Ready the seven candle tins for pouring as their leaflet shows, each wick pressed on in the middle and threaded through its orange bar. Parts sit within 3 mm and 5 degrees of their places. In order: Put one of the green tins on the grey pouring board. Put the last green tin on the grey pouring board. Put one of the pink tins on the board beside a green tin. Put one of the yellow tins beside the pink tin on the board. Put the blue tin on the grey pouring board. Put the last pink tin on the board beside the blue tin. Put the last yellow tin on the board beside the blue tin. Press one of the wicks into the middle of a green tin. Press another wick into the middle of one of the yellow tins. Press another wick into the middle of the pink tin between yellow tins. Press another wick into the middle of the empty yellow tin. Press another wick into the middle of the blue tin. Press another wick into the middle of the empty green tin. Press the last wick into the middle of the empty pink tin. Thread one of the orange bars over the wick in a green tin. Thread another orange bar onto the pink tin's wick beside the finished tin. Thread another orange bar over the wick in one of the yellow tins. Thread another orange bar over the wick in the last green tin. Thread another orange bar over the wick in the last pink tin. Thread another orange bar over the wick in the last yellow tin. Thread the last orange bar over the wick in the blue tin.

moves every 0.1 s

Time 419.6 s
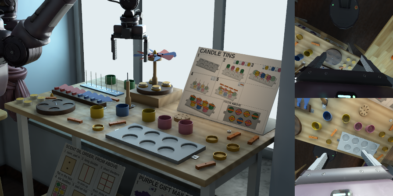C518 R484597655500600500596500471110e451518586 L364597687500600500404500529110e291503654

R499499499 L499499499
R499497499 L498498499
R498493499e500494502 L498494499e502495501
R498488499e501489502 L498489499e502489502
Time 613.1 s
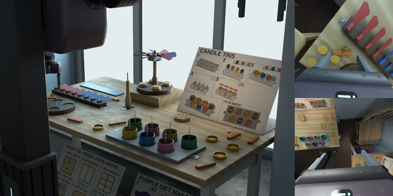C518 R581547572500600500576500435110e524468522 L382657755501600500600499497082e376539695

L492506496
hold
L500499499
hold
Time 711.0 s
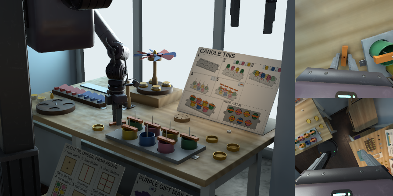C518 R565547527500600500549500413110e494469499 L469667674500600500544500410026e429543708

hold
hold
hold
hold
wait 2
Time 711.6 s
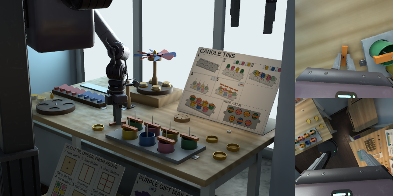C518 R565547527500600500549500413110e494469499 L469667674500600500544500410016e429543708

L499490499500502500500
L499480498500505500500
L499473493500510500500
L499469486500514500500
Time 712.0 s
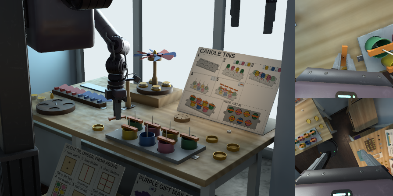C518 R565547527500600500549500413110e494469499 L469661673500600500538500408016e428539710

L500469478500516500500
L502471472500518500500
L504475468501518500500e525491493
L505479466501517500500e530493490
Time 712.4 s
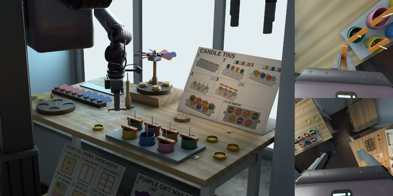C518 R565547527500600500549500413110e494469499 L471646660501600500510500400016e434534709

L508481465500517501500e532495488
L511482465500518501500e534496485
L514485465500518500500e536495481
L517487466500517500500
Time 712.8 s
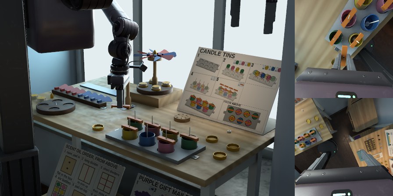C518 R565547527500600500549500413110e494469499 L476639644500600500482500402016e449532702

L519489466499517500500
L521492466499518500500
L522497467500518500500
L523502468500517499500
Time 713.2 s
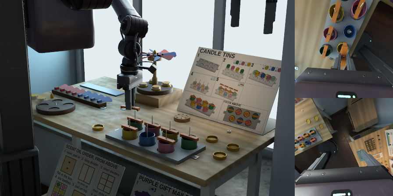C518 R565547527500600500549500413110e494469499 L486635629499600500456500410016e463532690

L521509473500516499500
L518514478499515500500
L512515486499511500500
L506512492500507499500
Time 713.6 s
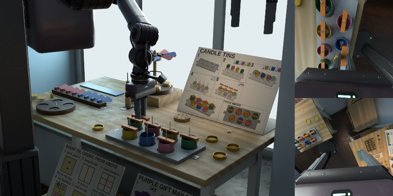C518 R565547527500600500549500413110e494469499 L495641619499600500438499422016e471535679

L502506497500504499500
L500501500
hold
hold
